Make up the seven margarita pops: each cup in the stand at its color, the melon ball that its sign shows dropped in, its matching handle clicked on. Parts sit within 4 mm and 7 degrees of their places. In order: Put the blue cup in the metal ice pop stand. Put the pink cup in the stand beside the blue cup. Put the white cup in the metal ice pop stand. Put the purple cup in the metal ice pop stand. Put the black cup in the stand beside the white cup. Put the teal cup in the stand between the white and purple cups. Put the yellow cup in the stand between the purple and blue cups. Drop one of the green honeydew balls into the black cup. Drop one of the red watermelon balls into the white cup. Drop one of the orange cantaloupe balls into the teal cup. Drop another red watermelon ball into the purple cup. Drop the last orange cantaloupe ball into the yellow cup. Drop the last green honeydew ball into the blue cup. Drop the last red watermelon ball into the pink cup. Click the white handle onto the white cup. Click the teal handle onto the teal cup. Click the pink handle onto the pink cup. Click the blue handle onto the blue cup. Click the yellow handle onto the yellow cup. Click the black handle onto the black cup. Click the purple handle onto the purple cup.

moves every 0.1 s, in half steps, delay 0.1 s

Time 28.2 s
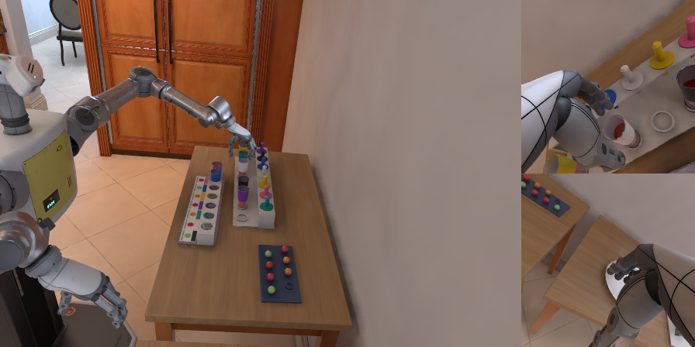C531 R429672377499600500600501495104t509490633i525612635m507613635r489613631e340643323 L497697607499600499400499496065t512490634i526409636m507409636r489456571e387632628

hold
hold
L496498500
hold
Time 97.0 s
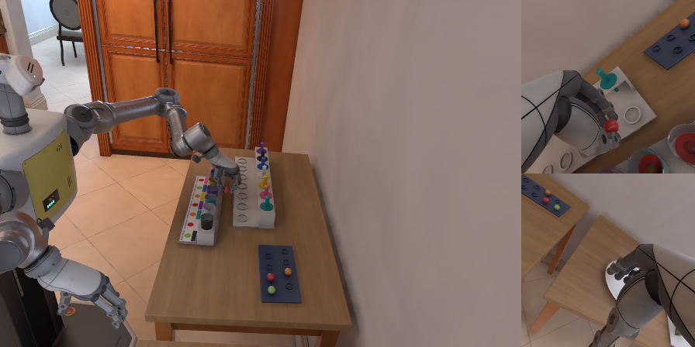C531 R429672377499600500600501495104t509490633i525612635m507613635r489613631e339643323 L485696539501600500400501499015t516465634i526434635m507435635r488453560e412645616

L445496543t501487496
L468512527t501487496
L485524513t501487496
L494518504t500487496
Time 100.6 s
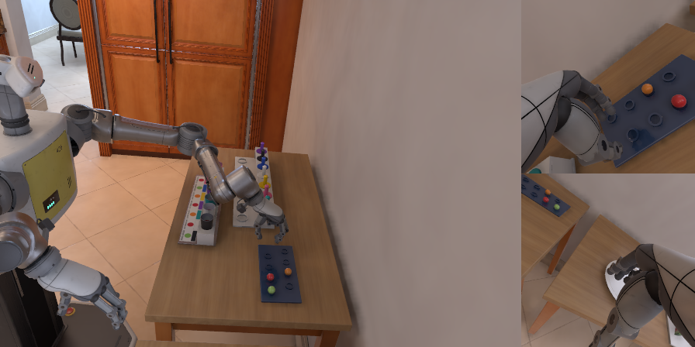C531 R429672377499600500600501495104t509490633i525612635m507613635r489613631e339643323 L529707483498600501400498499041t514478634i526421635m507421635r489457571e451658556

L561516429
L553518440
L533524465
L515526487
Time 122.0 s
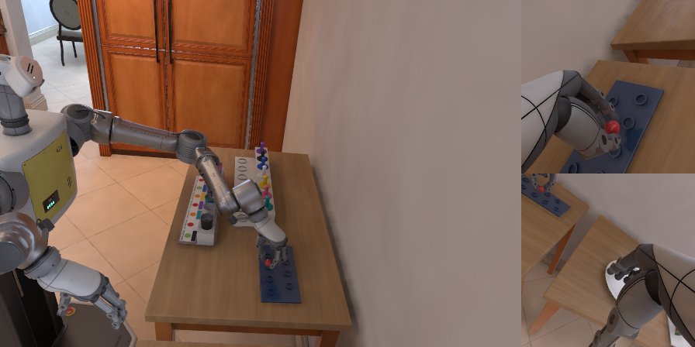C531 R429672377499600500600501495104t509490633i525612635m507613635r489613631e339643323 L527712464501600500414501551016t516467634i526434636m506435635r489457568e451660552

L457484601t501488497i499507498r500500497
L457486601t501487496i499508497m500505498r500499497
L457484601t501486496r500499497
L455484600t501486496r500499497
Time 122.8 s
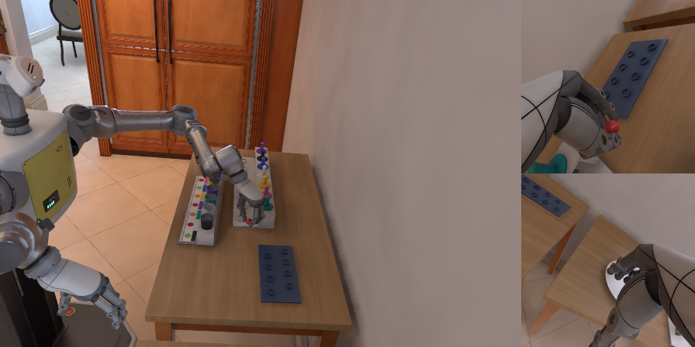C531 R429672377499600500600501495104t509490633i525612635m507613635r489613631e339643323 L509706508501600500414501551015t516466634i526435635m507436635r489455561e434654594

L457486601t501487496
L457484601t501487496
L458484599t501487496
L458486599t501487496
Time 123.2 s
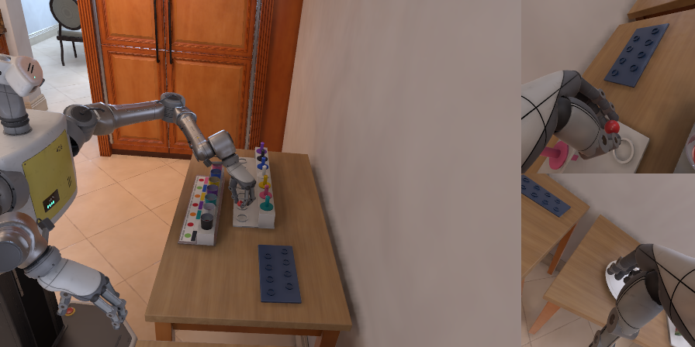C531 R429672377499600500600501495104t509490633i525612635m507613635r489613631e339643323 L500702530501600500414501551015t516466634i526435635m507436635r489453560e419648610

L458484599t501487496e426450548
L456484599t501487496
L456484599t501487496
L458484599t501487496
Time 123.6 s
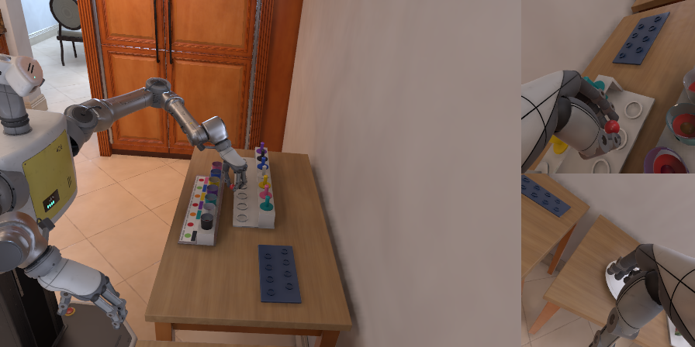C531 R429672377499600500600501495104t509490633i525612635m507613635r489613631e339643323 L491699551501600500414501551015t516466634i526435635m507436635r489453560e402638622

L458482598t501487496
L457484597t501487496
L457484597t501487496
L458484598t501487496
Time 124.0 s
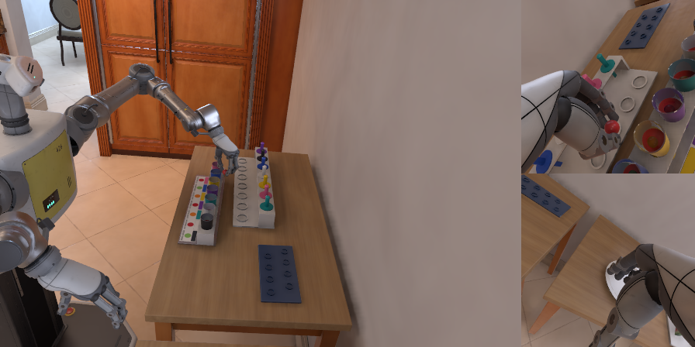C531 R429672377499600500600501495104t509490633i525612635m507613635r489613631e339643323 L483696569501600500414501551015t516466634i526435635m507436635r489453560e385627628

L461486592t501487496
L467496577t501487496
L474508558t501487496
L484522535t501487496i498508497
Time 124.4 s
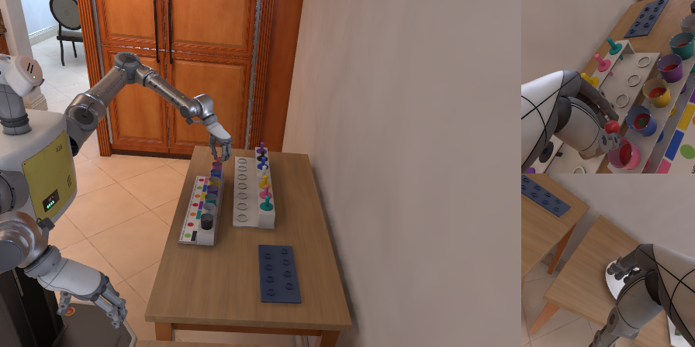C531 R428672377499600500600501495104t509490633i525612635m507613635r489613631e340643323 L474694590501600499414501551015t516466634i526435635m507436635r489453560e372618629

L492530512t501487496
L497520503t501487496
Lt501487496
L498498499t501487496
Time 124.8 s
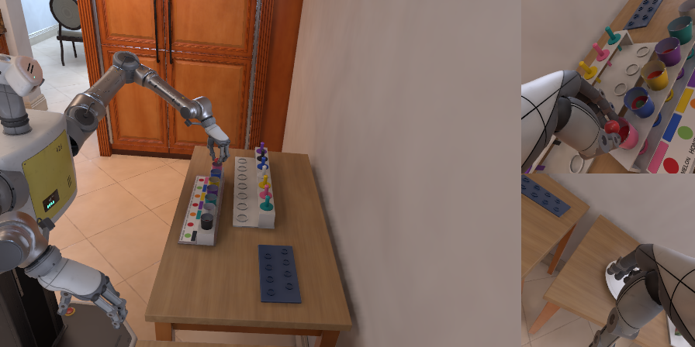C531 R429672377499600500600501495104t509490633i525612635m507613635r489613631e340643323 L472699596500600500414500551015t516466634i526435635m507436635r489453560e371618629

Lt501487496
Lt501487496
Lt501487497
Lt501487497
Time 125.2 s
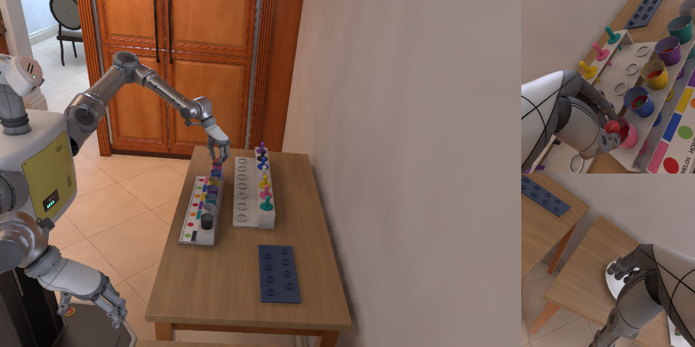C531 R429672377499600500600501495104t509490633i525612635m507613635r489613631e340643323 L472699596500600500414500551015t516466634i526435635m507436635r489453560e371618629

L499498497t501487496
Lt501487496
Lt501487496
Lt501487496
Lt501487496
Lt500493498i499504499m500502499
L498500499t500500501i500501500m500501500
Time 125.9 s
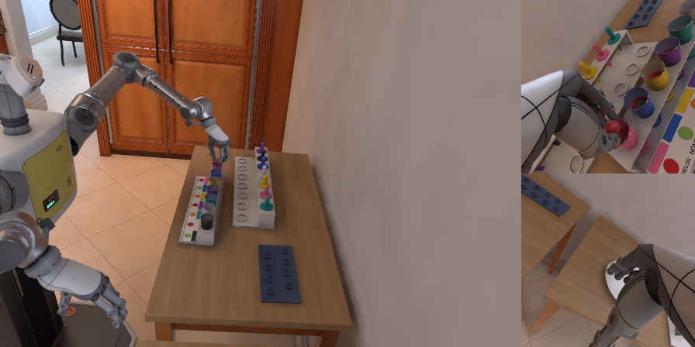C531 R429672377499600500600501495104t509490633i525612635m507613635r489613631e340643323 L472699596500600500414500551015t516466634i526435635m507436635r489453560e371618629

Lt500501500i500499500m500499500
hold
Lt500500499i500499500m500499500
Li500499500m500498500
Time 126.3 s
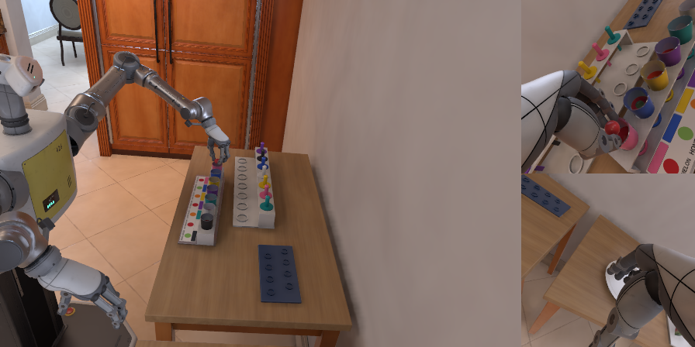C531 R429672377499600500600501495104t509490633i525612635m507613635r489613631e340643323 L472699596500600500414500551018t515469634i526434635m507435635r489453560e371618629

Lt499504500i500494500m500494500
Lt499508500i500490500m500489500r500502505
L498490499t499508500i500490500m500489500r500503507
L500474500r500503507
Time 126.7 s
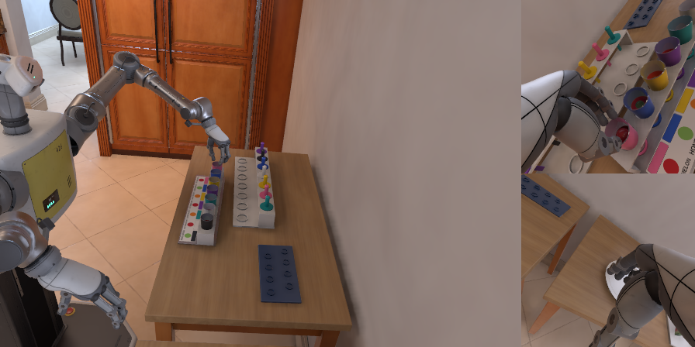C531 R429672377499600500600501495104t509490633i525612635m507613635r489613631e340643323 L472699596500600500414500551028t515472634i526428635m507428635r489454562e371618629

L510464498500498500500r500501506
L523462497500494500500
L546472494500486500500
L569486492500476500500r500500501
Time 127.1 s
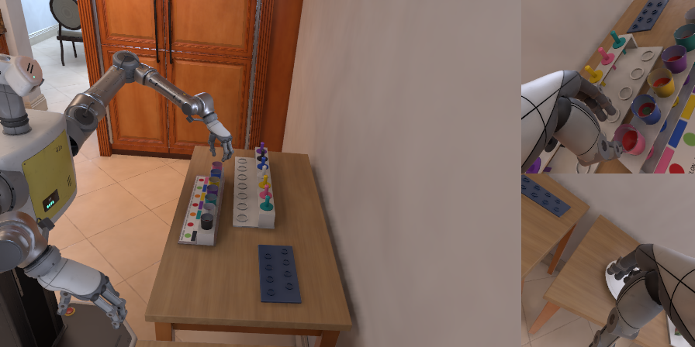C531 R428672377500600500600500495104t509490633i525612635m507613635r489613631e340643323 L475693595500600500413500549040t514477634i526422635m507421635r489457570e372618629

L587498491500468500500e570544494
L596500491501466498500e583544487
L601500490501466498500
L603500489501464498500
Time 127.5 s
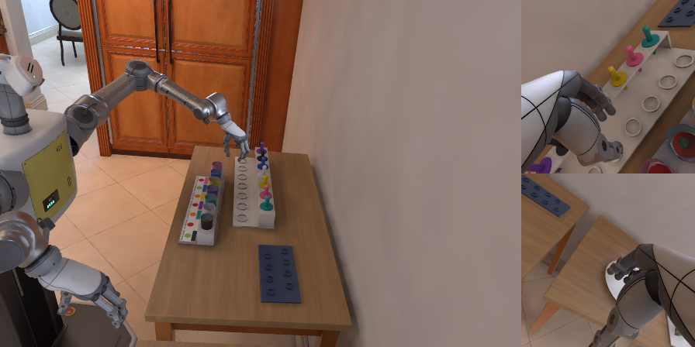C531 R429672377499600500600501495104t509490633i525612635m507613635r489613631e340643323 L490691594499600499406499533040t514478634i526422635m507421635r489457571e386626627

L600500488503466497500
L594502490503468497500
L578502491501472498500
L555500494501480498500
